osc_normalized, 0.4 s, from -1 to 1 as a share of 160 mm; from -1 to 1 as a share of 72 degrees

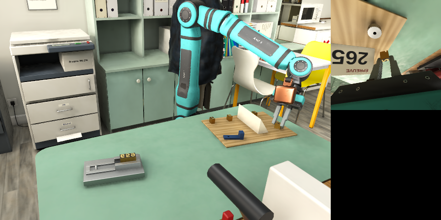R 585 -27 881, 11 -55 -83, 98 19 1, 21. Camera 1015 -931 1353, -71 56 -43, 62 79 1

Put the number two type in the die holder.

[-0.158, -0.515, 0.269, 0.002, 0.002, -0.066, 0.78]
